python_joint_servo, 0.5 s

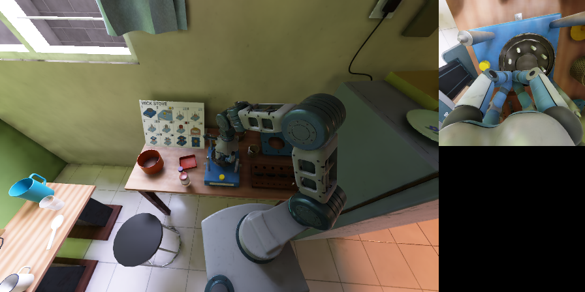R joints 77 -109 22 107 0 51 100, 419 36 132, 0 0 -100, 36 -93 0, 0, tips 0 -9 158, 10 0 157, 0 10 158, -9 0 158. Torso joints 484. Base. Head -11 52. Camera 14 149 771, 60 -12 -79, -19 -98 0
arm.servo_j([1.347, -1.896, 0.392, 1.865, -0.002, 0.884, 1.748])
arm.gripper.move(0.000)
arm.move_thumb(0.000, -0.009, 0.158)
arm.move_index(0.010, 0.000, 0.157)
arm.move_middle(0.000, 0.010, 0.158)
arm.move_ring(-0.009, 0.000, 0.158)
torso.move(0.484)
base.move(0.000, 0.000, 0.000)
head.move(-0.192, 0.912)

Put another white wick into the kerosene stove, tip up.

arm.servo_j([1.344, -1.893, 0.439, 1.885, -0.003, 0.816, 1.749])
arm.move_thumb(-0.001, -0.001, 0.153)
arm.move_index(-0.001, 0.001, 0.151)
arm.move_middle(-0.002, -0.002, 0.151)
arm.move_ring(0.003, 0.001, 0.150)
head.move(-0.190, 0.912)
